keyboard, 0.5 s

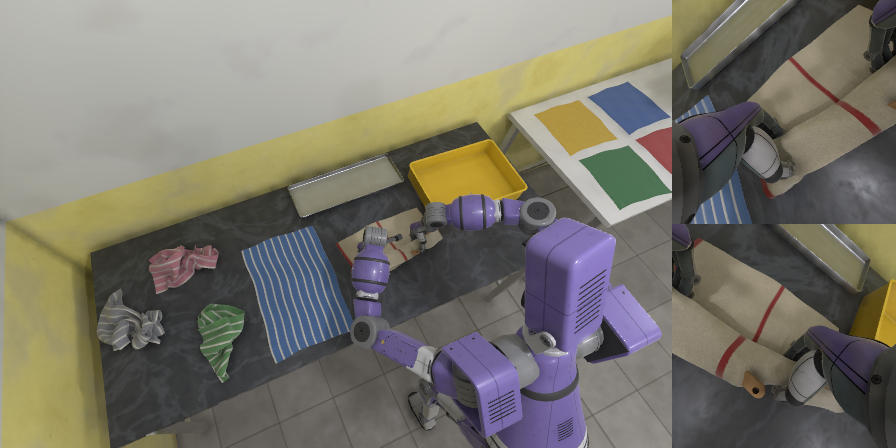R 316 1252 603, 17 88 -45, -31 48 82, 27, tips 15 27 123, 21 70 125, 4 69 124, -12 68 122. L 139 1250 531, 18 88 -44, 32 -48 -82, 28, tips 16 -27 123, 21 -68 124, 4 -72 124, -12 -74 121. Base. Camera 1308, 0 87 49, 100 0 0

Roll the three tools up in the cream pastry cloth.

R> a1 r3 w3 k8 l3 x16 index 0 -2 1 ring 0 -1 0 L> a1 r3 w2 k8 l3 x28 thumb 0 -6 0 index -1 7 -1 middle 0 8 0 ring 1 2 0
